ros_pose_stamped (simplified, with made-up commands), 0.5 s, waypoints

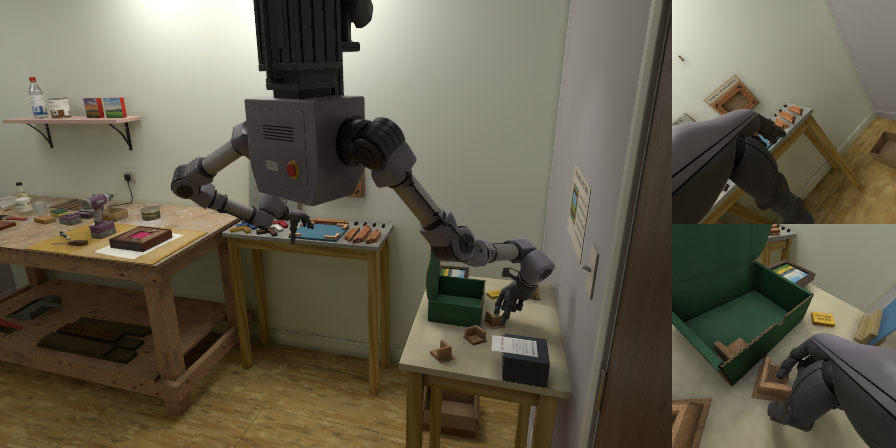R 470 -363 30, -41 6 -91, 71 65 -27, 19, tips 15 23 124, 23 70 125, 5 43 74, -11 40 66, -27 38 60. L 319 430 173, 26 4 -97, -95 -17 -26, 96, tips 15 12 123, 26 -105 124, 5 -106 125, -16 -106 122, -40 -102 103. Base. Camera -806 -951 811, 65 68 -32, 71 -70 -4
right_pose: {position: {x: 0.4698, y: -0.3634, z: 0.0301}, orientation: {x: -0.413, y: -0.886, z: 0.061, w: 0.201}}
right_gripper: {position: 0.0190}
right_thumb: {thumb_x: 0.0153, thumb_y: 0.0227, thumb_z: 0.1242}
right_index: {index_x: 0.0226, index_y: 0.0704, index_z: 0.1255}
right_middle: {middle_x: 0.0050, middle_y: 0.0431, middle_z: 0.0744}
right_ring: {ring_x: -0.0113, ring_y: 0.0403, ring_z: 0.0660}
right_little: {little_x: -0.0271, little_y: 0.0379, little_z: 0.0597}
left_pose: {position: {x: 0.3193, y: 0.4301, z: 0.1729}, orientation: {x: -0.760, y: 0.637, z: -0.085, w: 0.100}}
left_gripper: {position: 0.0960}
left_thumb: {thumb_x: 0.0150, thumb_y: 0.0120, thumb_z: 0.1231}
left_index: {index_x: 0.0259, index_y: -0.1054, index_z: 0.1244}
left_middle: {middle_x: 0.0050, middle_y: -0.1062, middle_z: 0.1253}
left_ring: {ring_x: -0.0161, ring_y: -0.1063, ring_z: 0.1217}
left_little: {little_x: -0.0397, little_y: -0.1021, little_z: 0.1032}
base: {forward: 0.0000, left: 0.0000, turn_left: 0.000}

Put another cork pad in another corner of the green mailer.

right_pose: {position: {x: 0.4702, y: -0.3634, z: 0.0304}, orientation: {x: -0.413, y: -0.887, z: 0.061, w: 0.199}}
right_gripper: {position: 0.0104}
right_thumb: {thumb_x: 0.0153, thumb_y: 0.0287, thumb_z: 0.1242}
right_index: {index_x: 0.0224, index_y: 0.0638, index_z: 0.1255}
right_middle: {middle_x: 0.0050, middle_y: 0.0432, middle_z: 0.0745}
right_ring: {ring_x: -0.0115, ring_y: 0.0404, ring_z: 0.0656}
right_little: {little_x: -0.0272, little_y: 0.0379, little_z: 0.0595}
left_pose: {position: {x: 0.3193, y: 0.4300, z: 0.1729}, orientation: {x: -0.760, y: 0.637, z: -0.085, w: 0.100}}
base: {forward: 0.0000, left: 0.0001, turn_left: 0.000}
